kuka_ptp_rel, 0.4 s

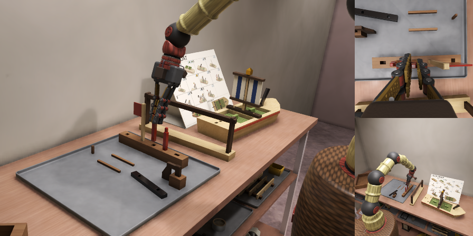R joints 11 28 29 74 24 52 -108, 692 -45 139, 5 31 -95, 99 -16 0, 11. Torso joints 253. Camera 133 919 562, 42 -84 -35, -88 -47 8

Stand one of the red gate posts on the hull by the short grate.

PTP_REL {A1 0.23, A2 -1.55, A3 -0.73, A4 0.44, A5 -0.56, A6 1.73, A7 0.69}
GRIP(0.0)
